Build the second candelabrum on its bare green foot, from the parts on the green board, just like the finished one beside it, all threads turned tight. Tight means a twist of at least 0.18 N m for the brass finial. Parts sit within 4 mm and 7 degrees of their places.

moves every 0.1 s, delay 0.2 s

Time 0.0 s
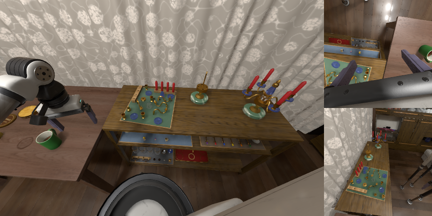C547 R420597316500600500404500470110e409563229

hold
B501498499
B504494498
B509488496
B514482493
B518476491
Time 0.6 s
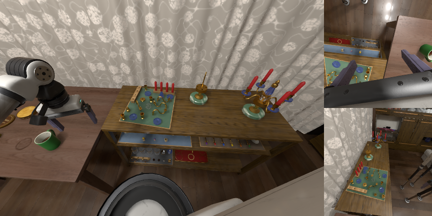C547 R420597316500600500404500470110e409563230

B521471490
B524466488
B527463487
B529461486
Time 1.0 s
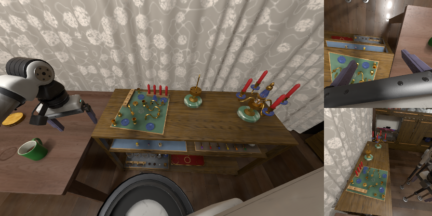C547 R420597316500600500404500470110e407563227

B529459485
B530458485
B530459485
B529460485
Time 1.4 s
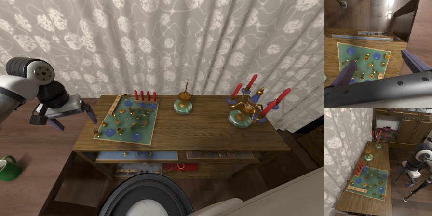C547 R420597316500600500404500470110e407563226

B527462486
B525465487
B523468489
B520473490
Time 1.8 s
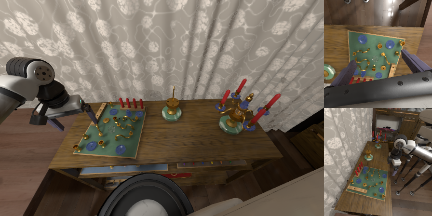C547 R420597316500600500404500470110e407563227

B516478492
B512484494
B508490496
B503496498
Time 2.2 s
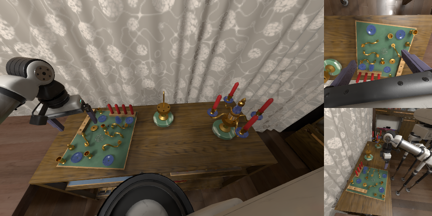C547 R420597316500600500404500470110e408563228

hold
hold
hold
hold
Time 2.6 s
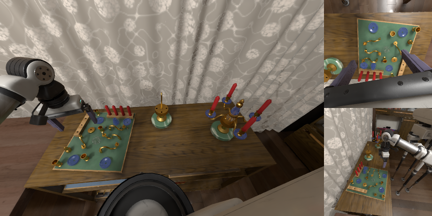C547 R420597316500600500404500470110e409563229

hold
hold
R494507503501498501500e502493497
R487515506502496501500e503490495
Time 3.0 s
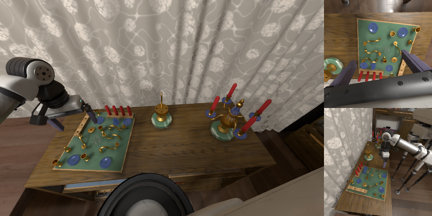C547 R420597316500600500404500470110e409563229

R480525509503495502500e500502497
R476534512504494502460e497516501
R474539513504493502460e497519500
R473539513504492503460e497521502
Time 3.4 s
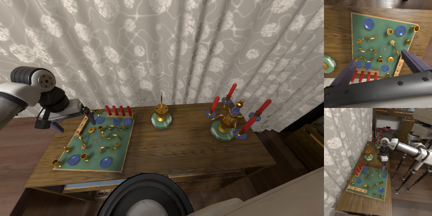C547 R415603319498600503406499466110e409562228

R473538513505492503460e497523503
R473539513505492503460e498521502
R473539513505493503460e498522504
R473539514505493503460e498522505
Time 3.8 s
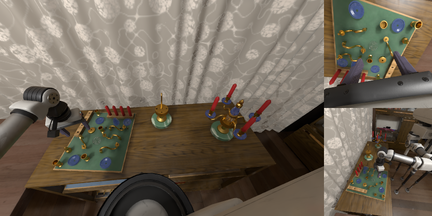C547 R404621325494599508411498455074e408572229

R474538514505492502460
R475536512505493502460
R479528510504495502471
R486521507503496501500
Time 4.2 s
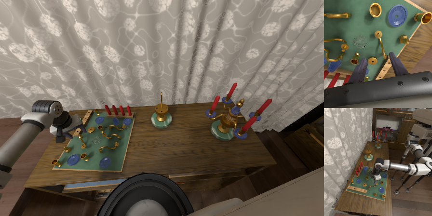C547 R392637330490598514416499445054e407580231

R493511504
hold
hold
hold
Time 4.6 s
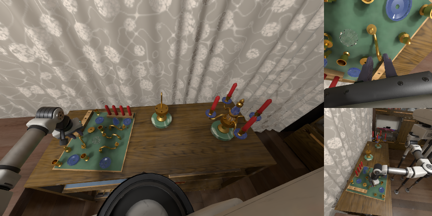C547 R385647334487598518420500440025e407585233

hold
R499512500
R499523499500499500500
R500525499
R500519500
